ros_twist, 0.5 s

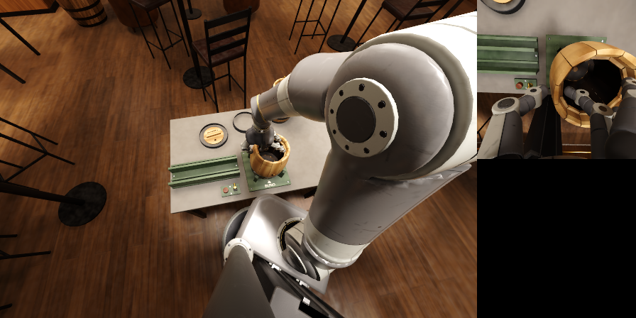R 346 277 255, 0 0 -100, 61 -79 0, 29, tips 0 -27 176, 30 118 162, 0 25 178, -30 120 161. Base. Camera -7 185 917, 37 20 -91, 47 -88 0

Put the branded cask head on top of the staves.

twist: {linear: {x: 0.016, y: 0.057, z: 0.078}, angular: {x: 0.00, y: 0.00, z: -0.22}}
gripper: {position: 0.034}
thumb: {thumb_x: 0.000, thumb_y: -0.004, thumb_z: 0.000}
index: {index_x: 0.000, index_y: 0.004, index_z: -0.003}
middle: {middle_x: 0.000, middle_y: 0.005, middle_z: 0.000}
ring: {ring_x: 0.000, ring_y: 0.000, ring_z: 0.000}
cmd_vel: {linear: {x: 0.000, y: 0.000}, angular: {z: 0.000}}
